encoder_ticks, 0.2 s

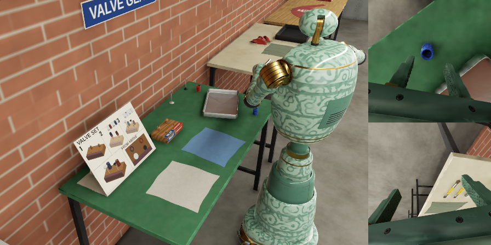R joints 26 69 -22 86 74 -80 65, 487 -597 205, 40 -28 -87, 57 82 0, 110. L joints 38 -10 -48 77 72 -136 88, 412 -47 106, 0 0 -100, 25 97 0, 55. Torso joints 436. Base. Camera -946 1328 1151, 72 -44 -54, -53 -85 0
2345,2832,1792,3022,2886,1138,2790,110,2479,1940,1501,2926,2863,496,3054,55,436,0,0,2048

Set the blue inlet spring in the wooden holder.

2348,2852,1793,3038,2902,1136,2798,110,2478,1937,1508,2949,2883,456,3083,55,412,0,0,2048
